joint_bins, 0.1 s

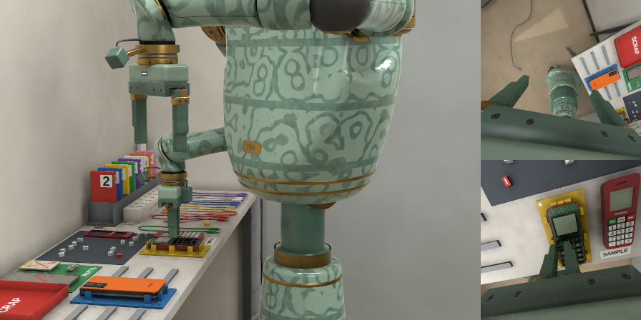R joints -39 3 18 122 44 -100 65, 122 -337 55, 0 0 -100, -74 -67 0, 12. L joints 90 34 -89 102 124 -109 103, 441 135 360, 0 0 -100, 0 -100 0, 110. Torso joints 500. Base. Camera 1001 1070 503, -60 -78 -16, -79 61 0

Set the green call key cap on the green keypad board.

128 128 127 126 123 133 127 21 128 128 128 128 128 128 128 255 128 128 128 128
